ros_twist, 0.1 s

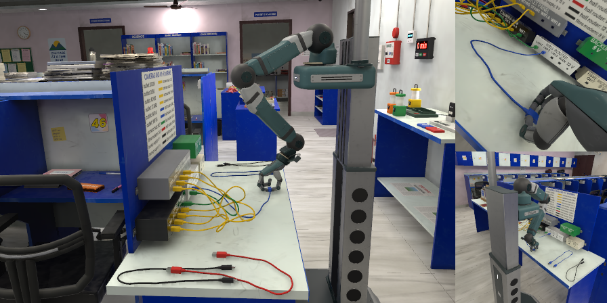R 257 90 -4, -1 18 -98, 100 9 1, 4, tips 18 32 106, 18 58 108, 6 43 68. Base. Camera 304 1572 546, 8 -97 -24, -100 -8 -3

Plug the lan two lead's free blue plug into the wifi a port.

twist: {linear: {x: 0.031, y: -0.010, z: 0.001}, angular: {x: -0.88, y: -0.32, z: 1.29}}
gripper: {position: 0.002}
thumb: {thumb_x: 0.000, thumb_y: 0.000, thumb_z: 0.000}
index: {index_x: 0.000, index_y: 0.000, index_z: 0.000}
middle: {middle_x: 0.000, middle_y: 0.000, middle_z: 0.000}
cmd_vel: {linear: {x: 0.000, y: 0.000}, angular: {z: 0.00}}
